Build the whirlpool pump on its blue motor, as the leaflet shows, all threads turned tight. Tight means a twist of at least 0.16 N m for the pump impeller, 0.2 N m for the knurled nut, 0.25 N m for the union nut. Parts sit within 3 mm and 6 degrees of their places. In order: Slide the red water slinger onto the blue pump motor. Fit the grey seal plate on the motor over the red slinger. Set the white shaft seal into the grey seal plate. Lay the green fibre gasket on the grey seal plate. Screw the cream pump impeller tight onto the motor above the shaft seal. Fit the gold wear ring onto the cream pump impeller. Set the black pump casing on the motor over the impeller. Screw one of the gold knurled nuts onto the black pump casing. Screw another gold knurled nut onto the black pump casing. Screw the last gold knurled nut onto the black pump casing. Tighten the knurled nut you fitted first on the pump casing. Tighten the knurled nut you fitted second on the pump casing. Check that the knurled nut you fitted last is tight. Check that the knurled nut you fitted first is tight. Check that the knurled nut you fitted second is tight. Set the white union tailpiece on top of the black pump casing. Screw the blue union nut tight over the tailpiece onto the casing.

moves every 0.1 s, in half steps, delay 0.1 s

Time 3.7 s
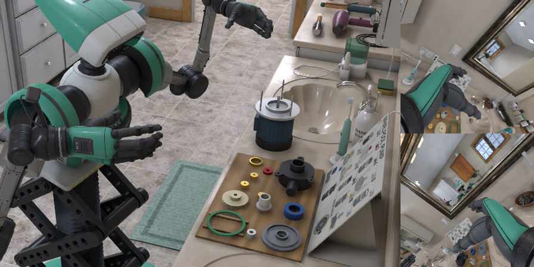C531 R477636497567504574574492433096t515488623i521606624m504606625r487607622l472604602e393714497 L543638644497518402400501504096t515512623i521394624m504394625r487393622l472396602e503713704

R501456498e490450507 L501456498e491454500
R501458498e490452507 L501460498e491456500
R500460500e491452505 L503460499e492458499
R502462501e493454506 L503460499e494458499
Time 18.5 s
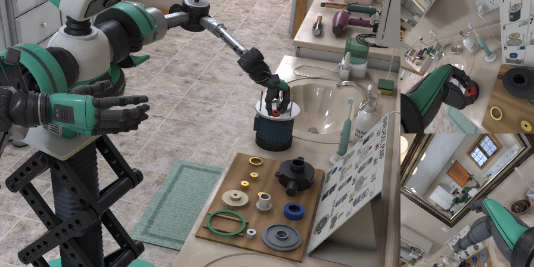C531 R472618490573504568568493427096t515488623i521606624m504606625r487607622l472604602e386694502 L574712657503600501414503450024t515476625i524437626m506436626r490458556l478458551e504658713

L518454584498540499500
L519470591498540499500e422484544
L522482599498540499500e428490534
L520502594500536500500e441492524
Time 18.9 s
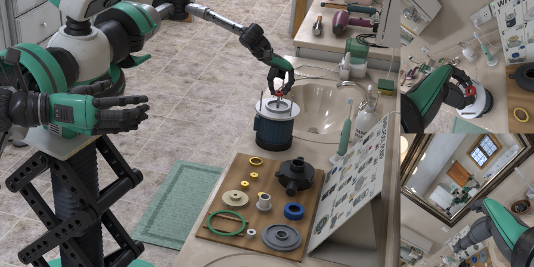C531 R472618490573504568568493427096t515488623i521606624m504606625r487607622l472604602e386694502 L578704677504600500402504480024t515476625i524437626m506436626r490458556l478458551e485652726

L517524580500528500500e458494516
L510540552500520500500
L507540525
L501532507
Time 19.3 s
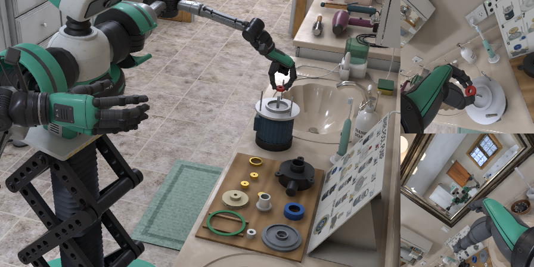C531 R472618490573504568568493427096t515488623i521606624m504606625r487607622l472604602e386694502 L581710689504600499400504495024t515476625i524437626m506436626r490457556l478458551e479652728

L500516500500500500500
L498502499
hold
hold
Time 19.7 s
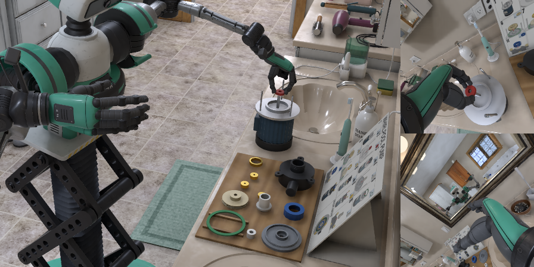C531 R472618490573504568568493427096t515488623i521606624m504606625r487607622l472604602e386694502 L580712689504600499400504495024t515476625i524437626m506436626r490457556l478458551e480652728

L497506501499500497500
L497512503
L497520503499500497500t500487497
L497522501
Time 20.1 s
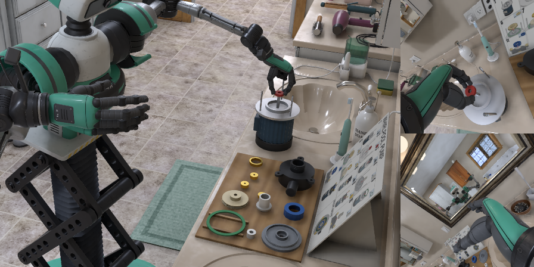C531 R472618490573504568568493427096t515488623i521606624m504606625r487607622l472604602e386694502 L580713689505600499400505495024t515476625i524437626m506436626r490457556l478458551e479651728

L498530499
L500534500
L500536500
L500534500
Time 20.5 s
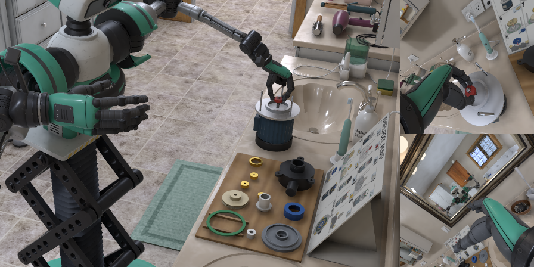C531 R472618490573504568568493427096t515488623i521606624m504606625r487607622l472604602e386694502 L580720690505600499400505495024t513476625i524437626m506436626r490457556l478458551e480652728

L500526500
L498520499
L499510502
hold
